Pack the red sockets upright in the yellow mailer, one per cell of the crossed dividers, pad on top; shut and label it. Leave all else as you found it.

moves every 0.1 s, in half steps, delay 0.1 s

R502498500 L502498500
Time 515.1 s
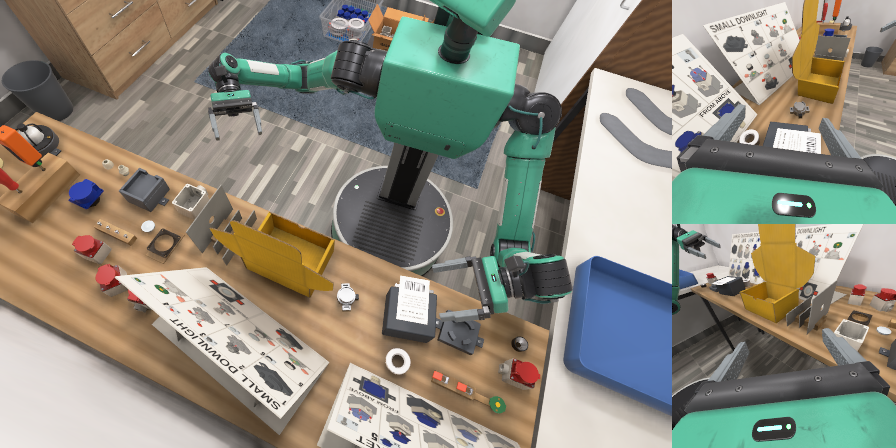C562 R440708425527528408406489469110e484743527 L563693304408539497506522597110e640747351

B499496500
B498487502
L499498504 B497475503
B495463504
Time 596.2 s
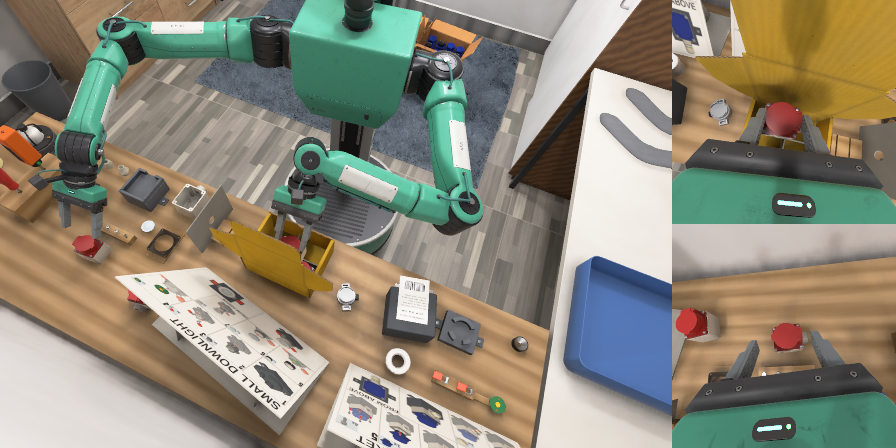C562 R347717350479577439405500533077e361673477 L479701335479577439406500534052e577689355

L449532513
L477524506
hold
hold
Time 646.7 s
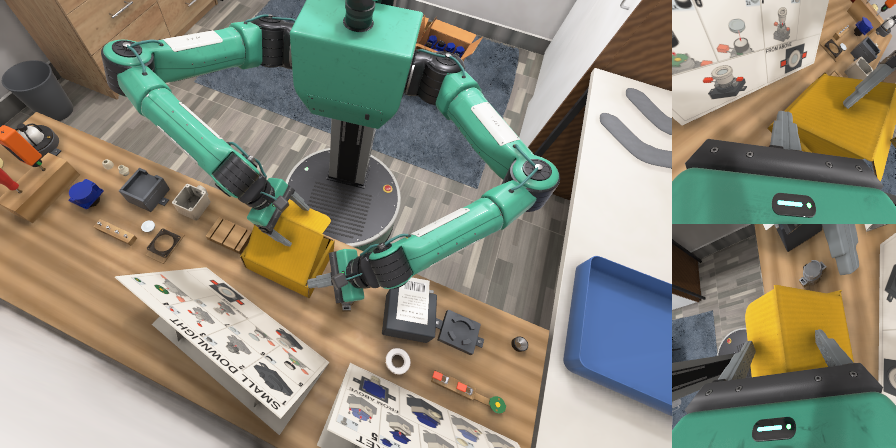C562 R485703349554584491459517410090e391649420 L493712314426567508487474596000e614667360

L458524494513534496500
L462532499513534494500
L464538505511532496500
L469538514507518497500
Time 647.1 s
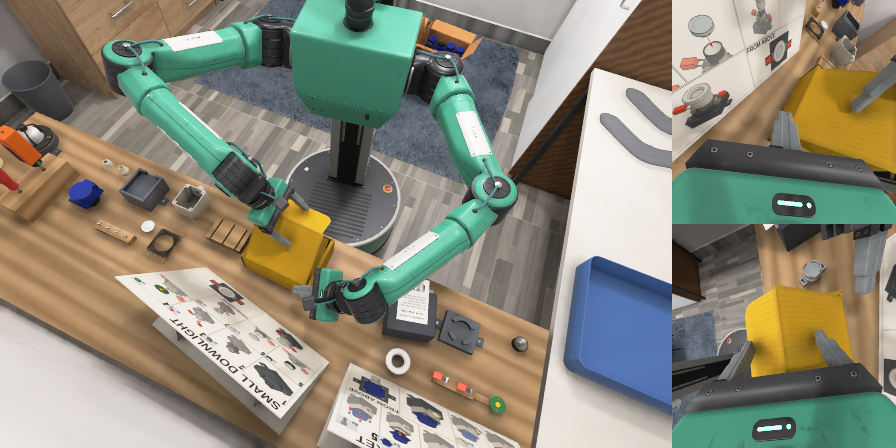C562 R485703349554584491459517410090e391649420 L484718313434567534512464593000e594675355

R501502504498500502500 L475536522
R503510505484500507500 L481528523
R503516505473500513495 L488524522
R500516502469500514500 L496514520
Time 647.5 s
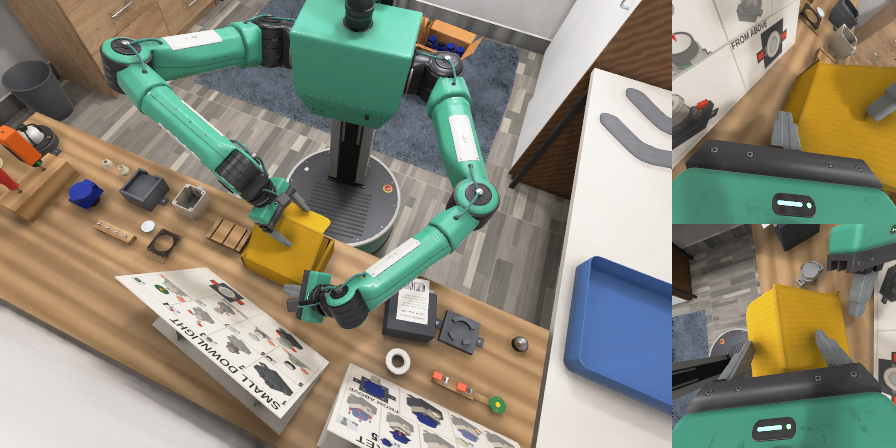C562 R485705350551585484458508409089e390648421 L479726317437567539516462591000e586680354

R498514498469500514490 L503506515
R497512495469500514489e509468508 L504500509
R497510493469500514490
R495506493468500516488 L502498502
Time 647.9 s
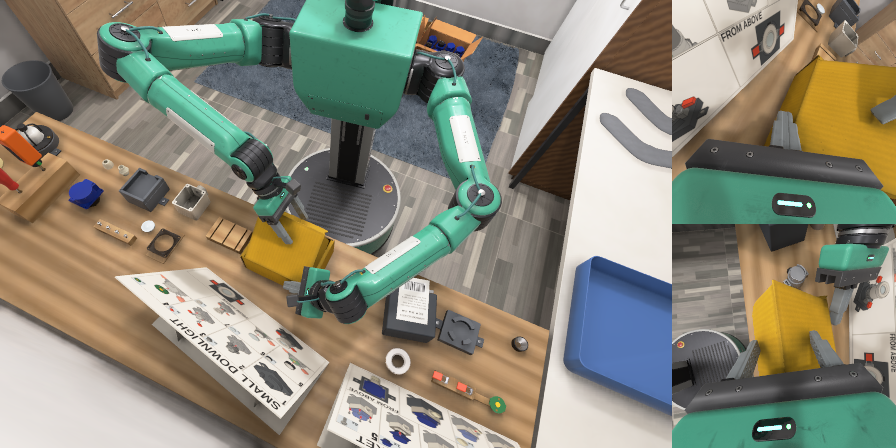C562 R485708349542583464459482411067e391641424 L479727319436567538516463591000e588681354

R497504495471500515500
R500502498
R500502500495500503500
hold
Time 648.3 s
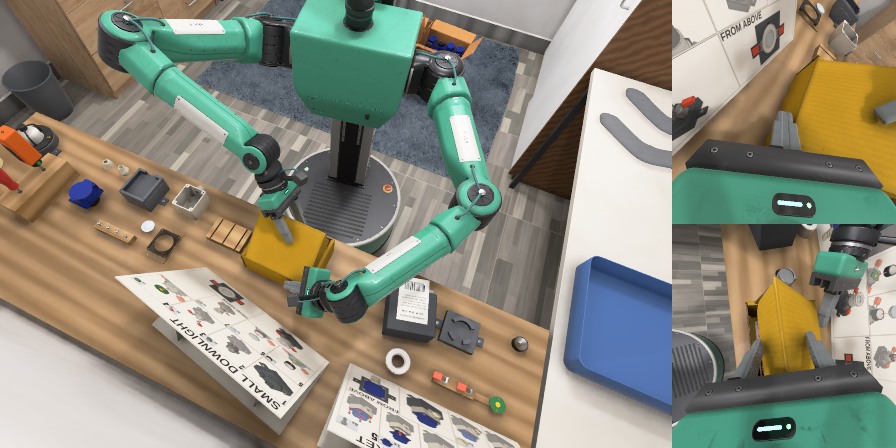C562 R484709348536579451461465415062e393636425 L479727319437567538516463591000e588681354

R500500500498500500487
hold
hold
hold
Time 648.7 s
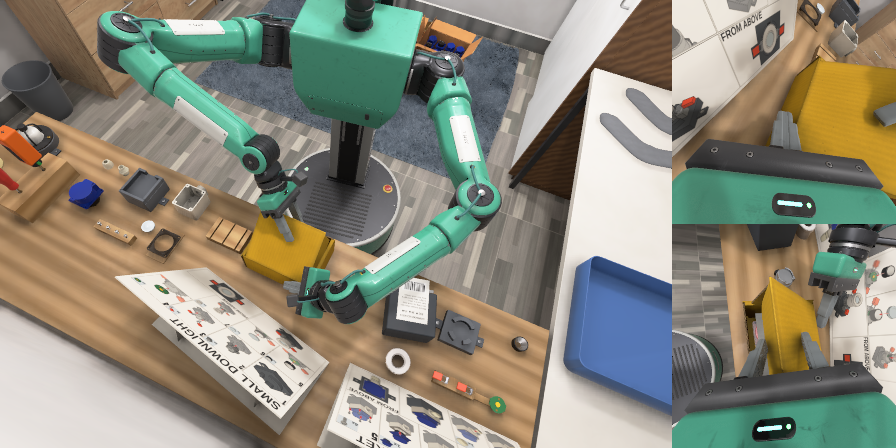C562 R484709347536579450461464415050e392636425 L479727319437567538516462591000e588681354

hold
hold
R504504509500502502509
R508510514497504504500
R506510511493502503500e507496495
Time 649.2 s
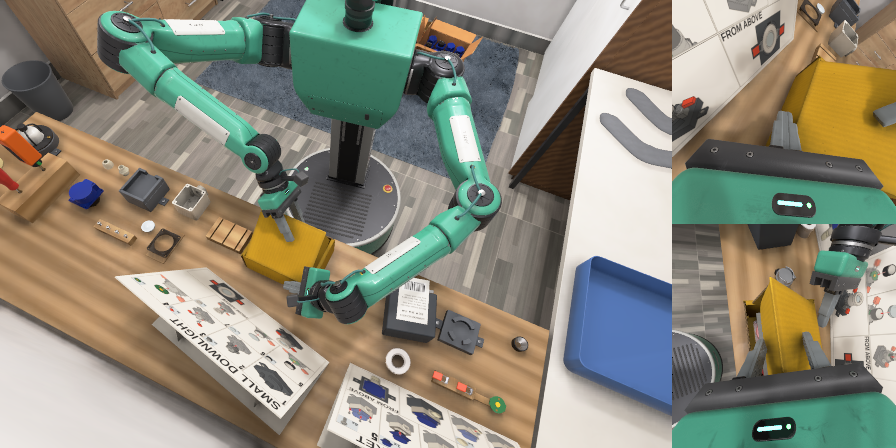C562 R485710349534579449461463416060e393636425 L479727319437567538516463591000e588681354

R504508509494500501500
R504510509496500501500
R505510507498500502500
R503508507504500499500
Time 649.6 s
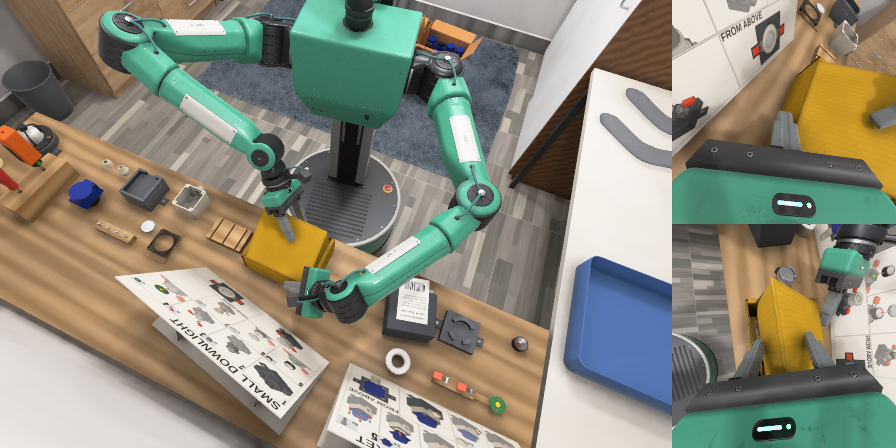C562 R485712350533577446461459418061e394636424 L479727319437567538516463591000e588681354

R502506509513500494500
R502504509522500490500
R503502507527500487500e499510496
R503500507527500487500 Le496496501
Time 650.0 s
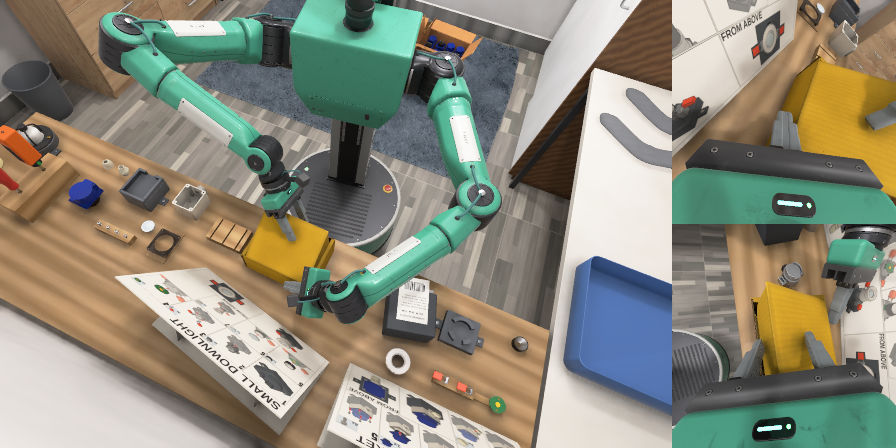C562 R486713351537581455459470414061e393636424 L479727319436567538516463591000e588681354

R503502505527500487500
R503506507525500488500
R503510507520500492500 L502496500
R505512507516500493500 L510478488
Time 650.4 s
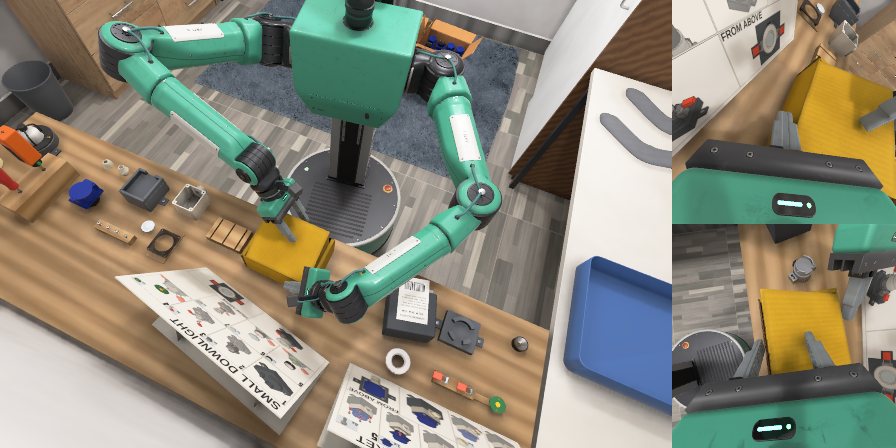C562 R486713352544584470457490410060e392640423 L479727319437567538516463591000e588680354

R505518507514500492500 L523460474
R505520507511500494500 L541444467498500502500
R503522507509500496500 L559438470494500501500
R503522505509500498500 L573454489482500501500
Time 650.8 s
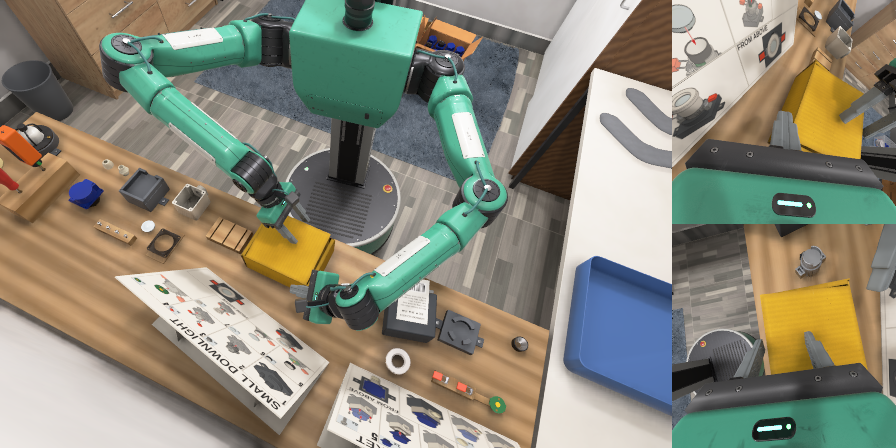C562 R487717353548585477457500410060e391646421 L485718313436567538516464592000e590677354

R502520502509500498500 L579478513469500500510
R502516502 L581490522465498502508
R502512502502500498500 L581492524465500502508e602478532
R502506502 L579492525465500502500e595478536
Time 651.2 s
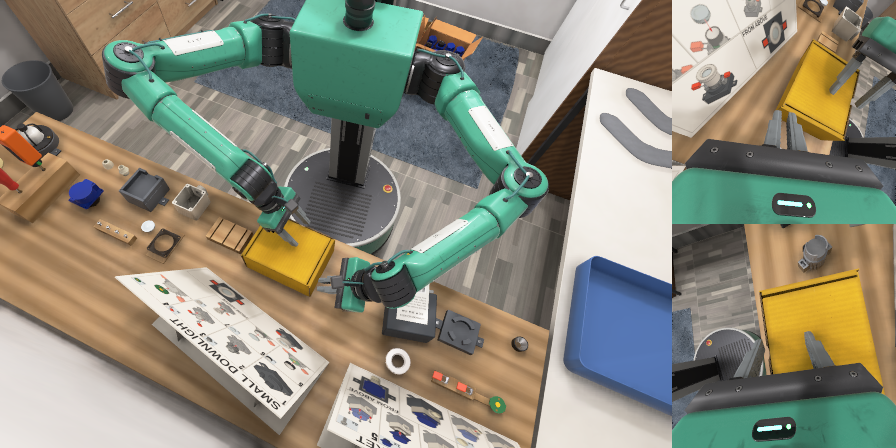C562 R487721353549585481457505410060e390649420 L503714315436574521515485598006e610671358

L579494525465500500513e592484542
L581494524465500500500e591490548
L579494523465498502508e590494554
L579494523465498502500
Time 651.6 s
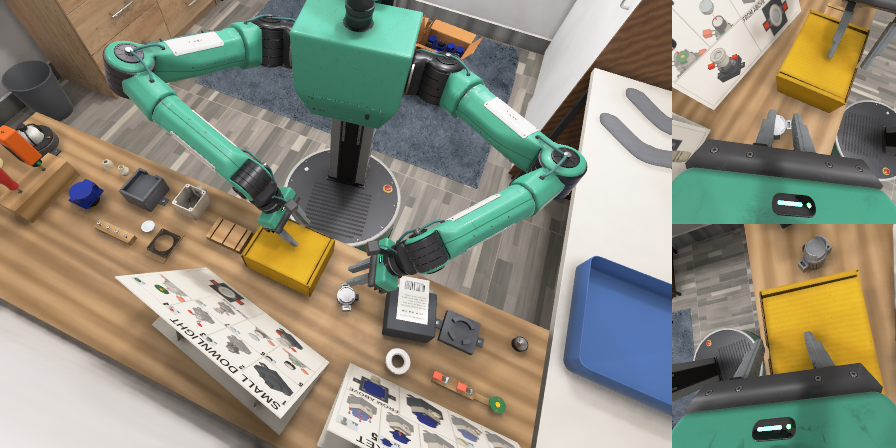C562 R487721353550585481457505410060e390650420 L520712321435576500514512598031e632667368

L579494525467500500508
L577492525467500500500
L577494525465500502500
L577494525465500502500
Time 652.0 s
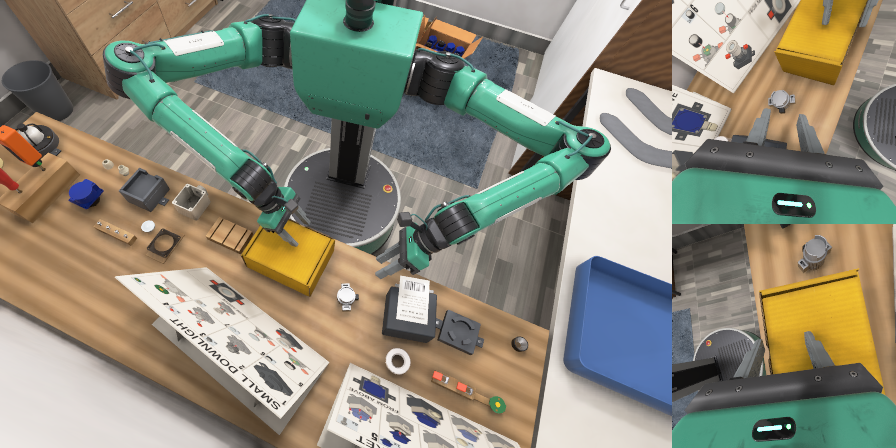C562 R487721353549585481457505410060e390650420 L538711326435573479513538592040e651667383

L575494524465500502500
L575494524465498500500
L573496524467498500500
L558512517471500501500
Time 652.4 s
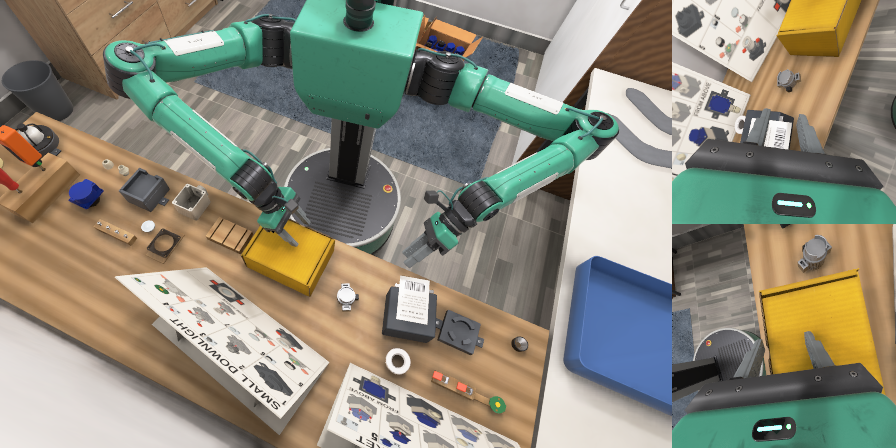C562 R487721353549585481457505410060e390650420 L555710331435565460512561578040e666672402

L537532509480500500500
L514552503490500500500
L496562497
L493542497
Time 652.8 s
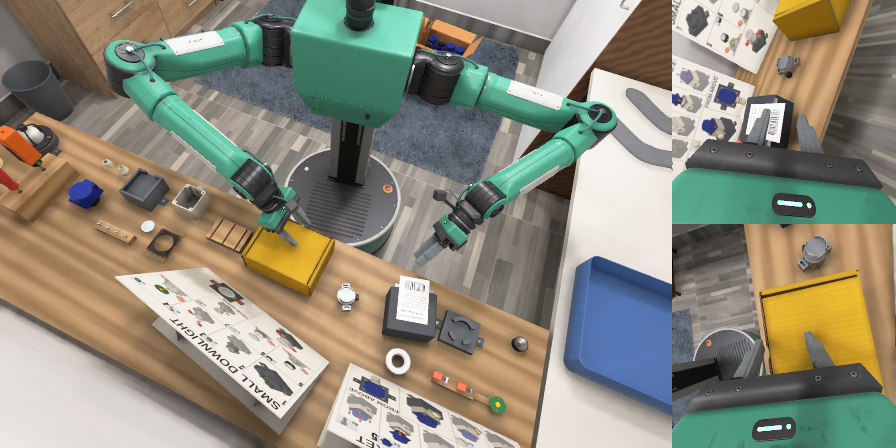C562 R487721353549585481457505410060e390650420 L561719333435559452512571570040e672676413

hold
hold
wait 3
L498498502
L496498501
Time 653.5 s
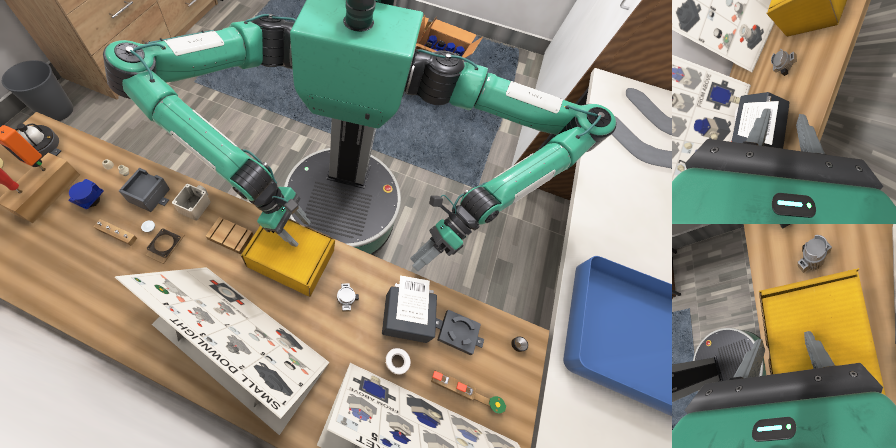C562 R487721353549585481457505410060e390650420 L561723332435559452512571570040e672676411

hold
hold
hold
R492474500500500498496 L503510486
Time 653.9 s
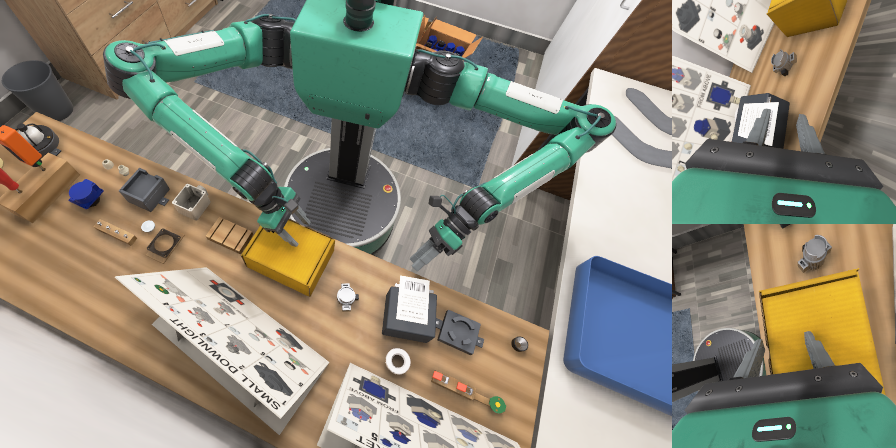C562 R487721353549585481457505410060e390650420 L560723332435559452512571570040e671676411

R480446500500500498477 L503522472
R448440496497500495500 L498518465
R421452497495500495482e453508554 L495506462498498500500e482492468
R405460496493500495500e450514562 L489500461e480488464
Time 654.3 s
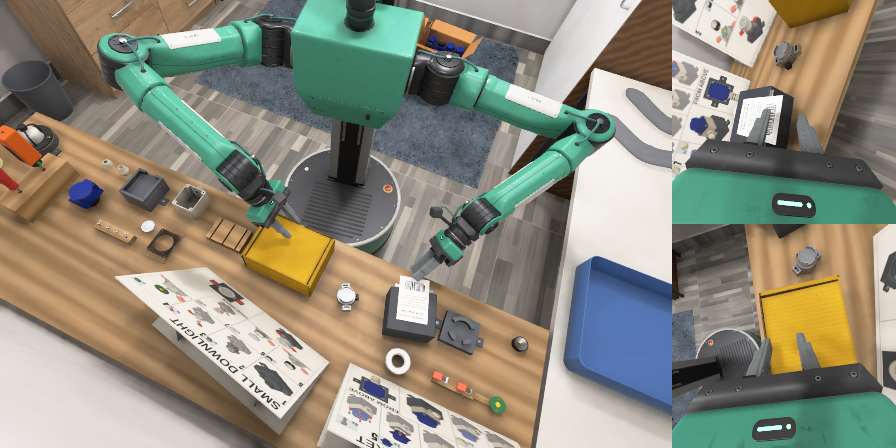C562 R479711352551583479457504410027e386649425 L561727325435559452512571570040e670677408

R405462496493500495482e454518560 L491494464
R407462497493500493500e459522557 L496482479
R415464496493500495500e466520551 L501468496
R447478500494500497500e483512527 L501474504
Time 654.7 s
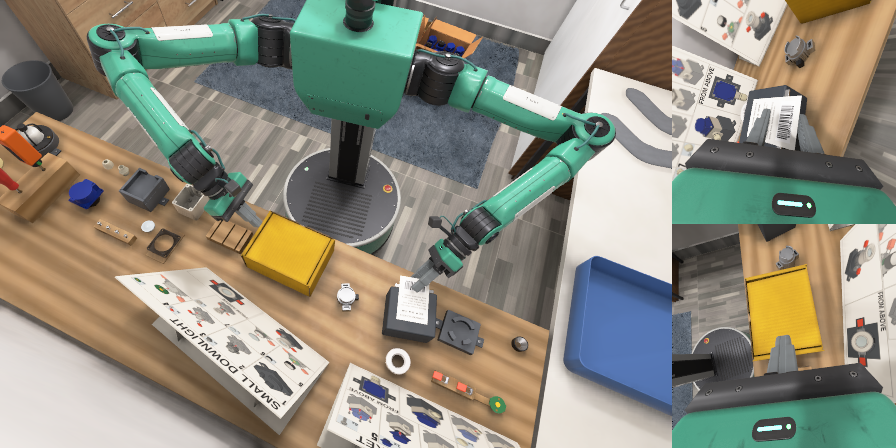C562 R458703351555580475457501410000e376653439 L559724319435559451512571570040e667675402

R482492501
R500500500
L500500502500500502460
hold
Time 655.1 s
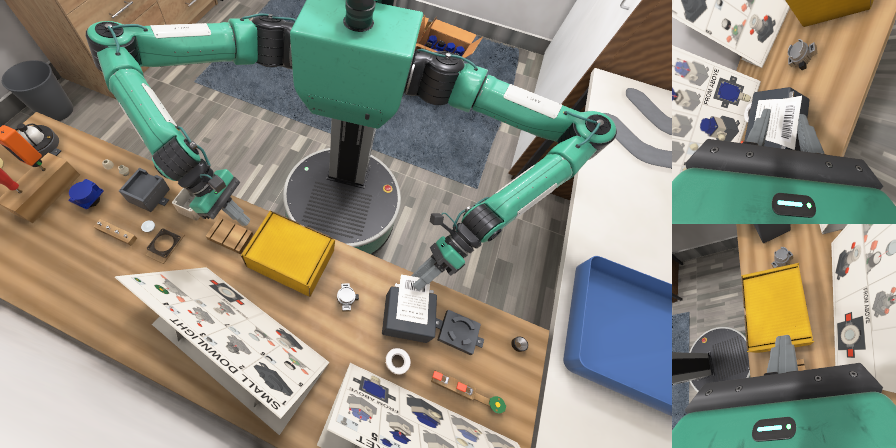C562 R454702350556579474457500410000e373654443 L560722319435558451512571569037e667674403

L499498504500500500500
hold
hold
hold
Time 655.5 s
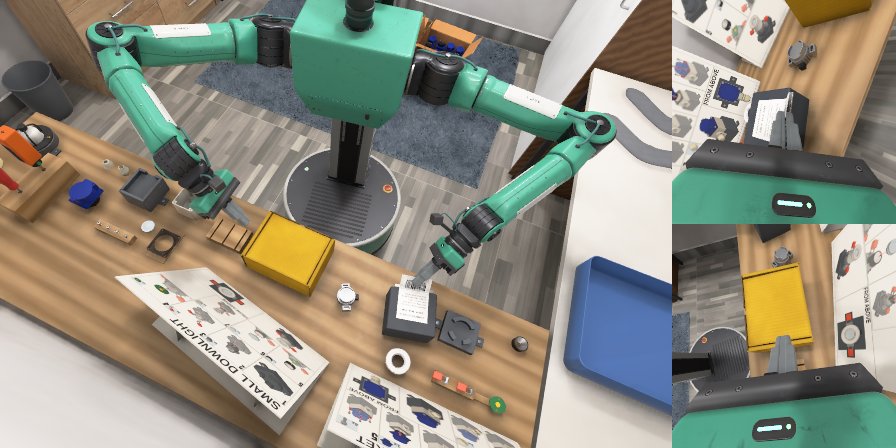C562 R454702351556579474457500410000e373654443 L559722319435558451511571570000e667674403

hold
hold
hold
L500496502
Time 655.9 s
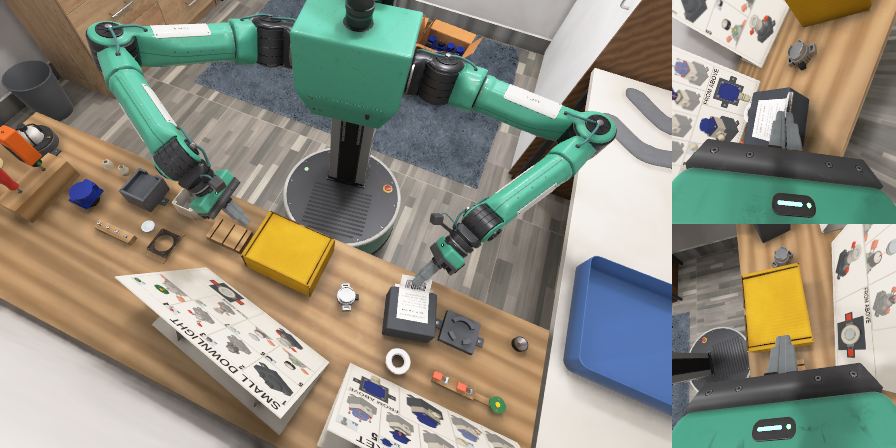C562 R454702350556579474457500410000e373654443 L560722319435558451511571570000e667674403

R497498504
hold
hold
hold
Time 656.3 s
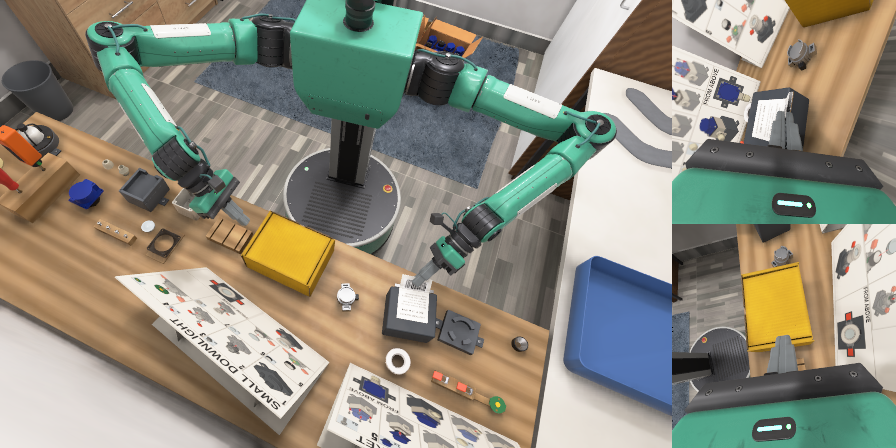C562 R454702351556579474457500410000e373654443 L560722319435558451512571570000e667674403

hold
L498484498
L499468496
L497456493
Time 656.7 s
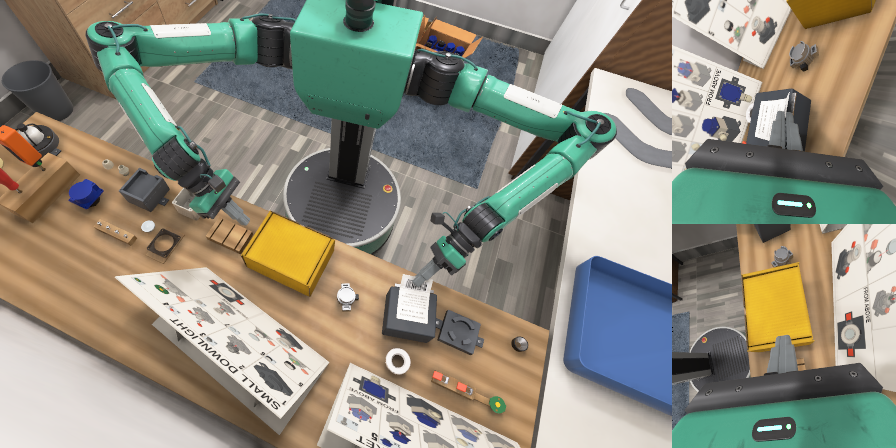C562 R454702351556579474457500410000e373654443 L559720319435558451511571569000e667674403

L498446491
L498424491
L493412497
L465424512500504500500
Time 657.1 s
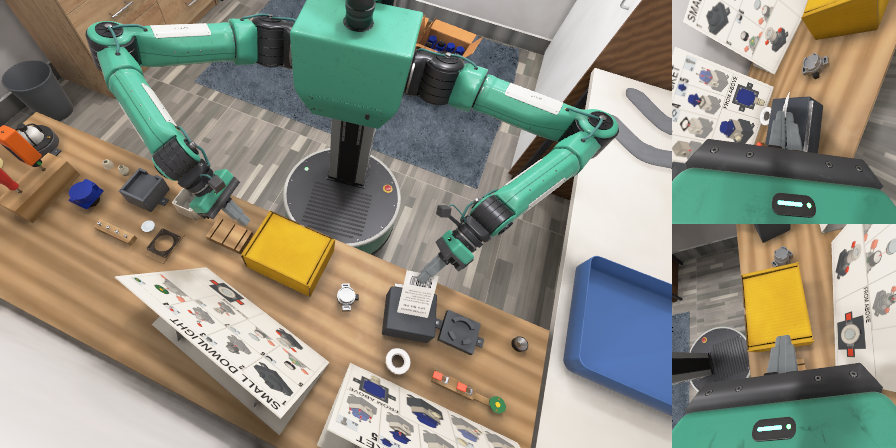C562 R454702351556579474457500410000e373654443 L559706317435558451511571570000e667672403

L436448527500506500500e473476462
L414468535500508500500e464472452
L405478539500510500500e459476447
L403484539500510500500e452474444
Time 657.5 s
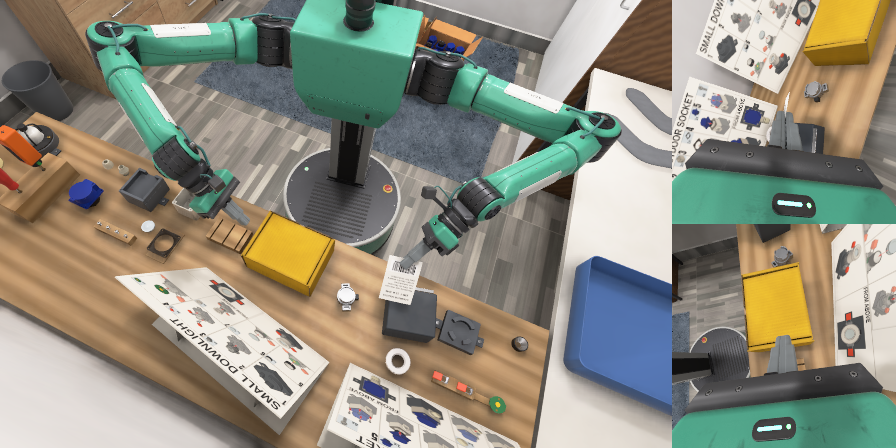C562 R454702351556579474457500410000e373654443 L544696322433558455515571569000e662667396

L403484541500510500500
L403484541498510500500
L403486539498510500500
L403488539500510500500
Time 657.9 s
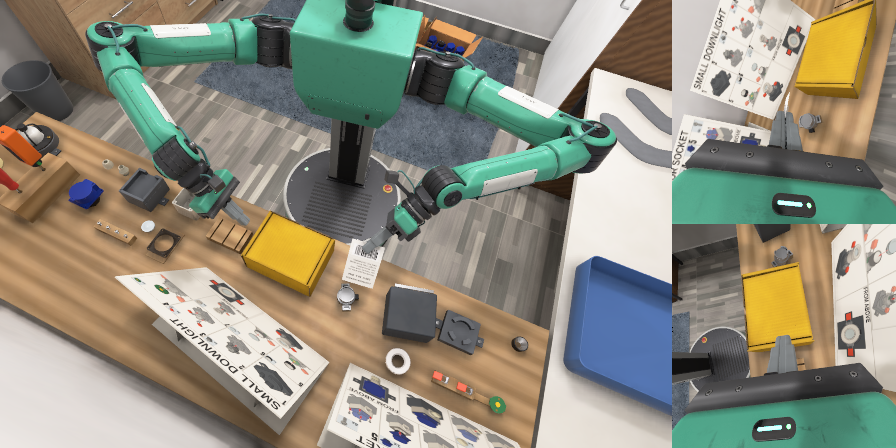C562 R454702351556579474457500410000e373654443 L523693330430559460520571567000e651662384

L403492539500510500500e427480445
L403496539500510502500e422476451
L403500539500510502500
L405506539500510500500
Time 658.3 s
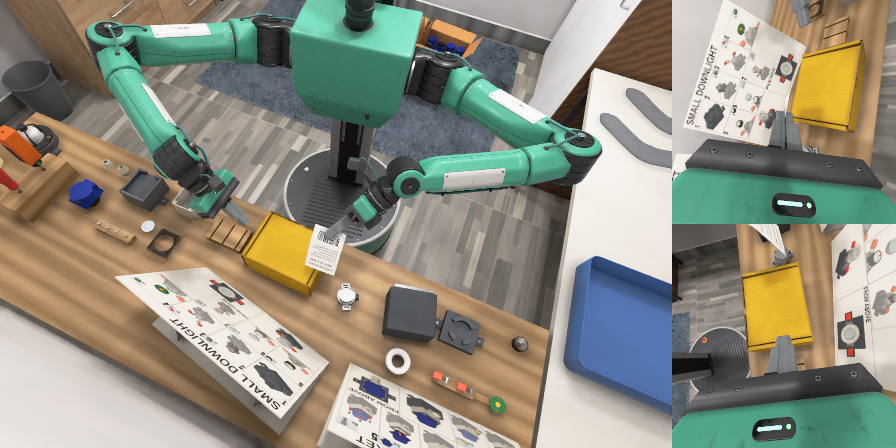C562 R454702351556579474457500410000e373654443 L501692337427558465525571566000e635657372

L407514537500510500500
L421528532500508500500e426510463
L441534523500506502500e440512474
L469524514500504502500e468512486
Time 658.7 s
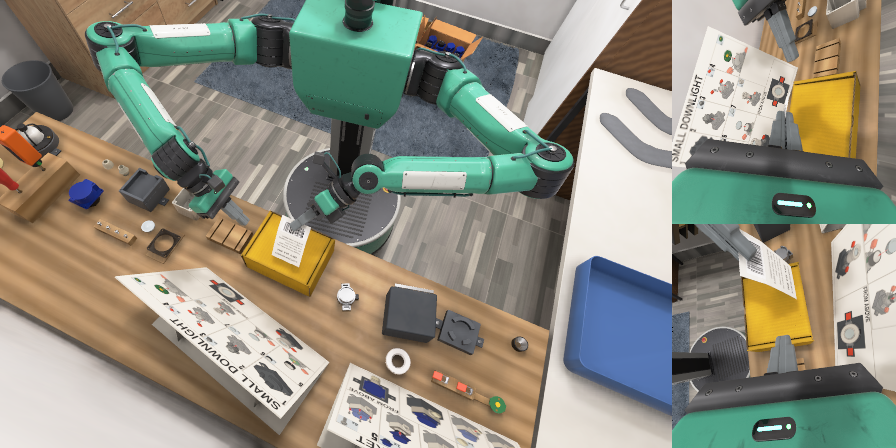C562 R454702351556579473457500410000e373654443 L482697344425559470530571564000e617657363

Le487508495
hold
hold
hold
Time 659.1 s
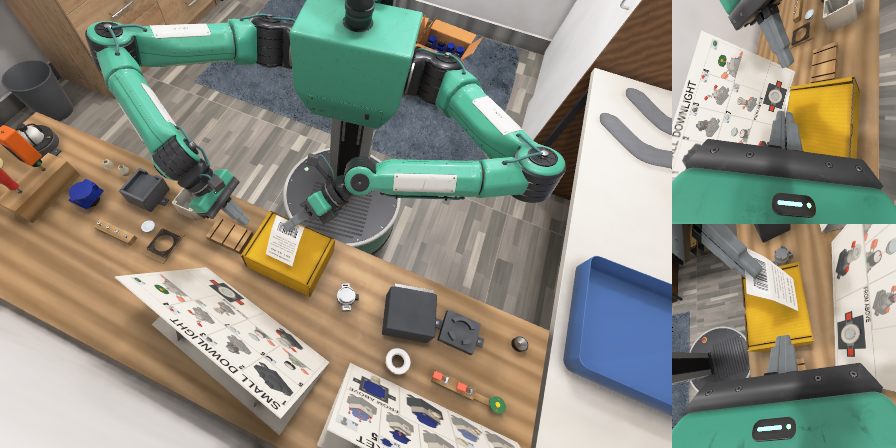C562 R454702351556579473457500410000e373654443 L479699345424558471530571564000e613658361

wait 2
L504500503
hold
L504498501
hold
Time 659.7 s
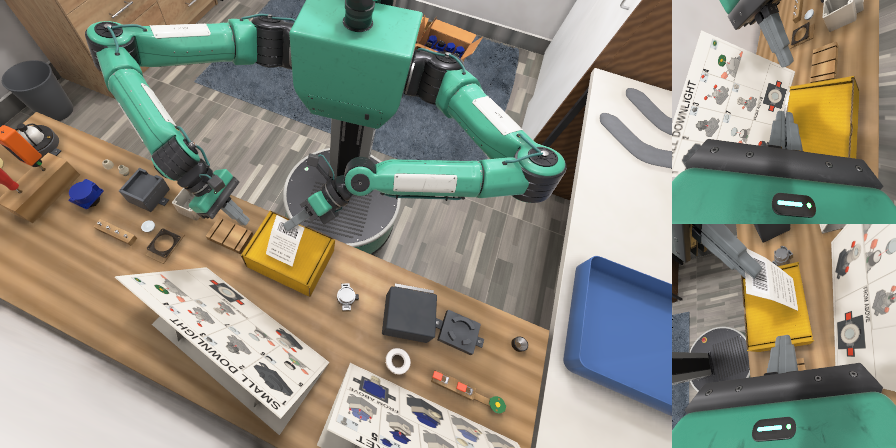C562 R454702351556579473457500410000e373654443 L479699345424558471530571564000e613659361

L502498502
L498506502
L494522499
L495532503498498500500
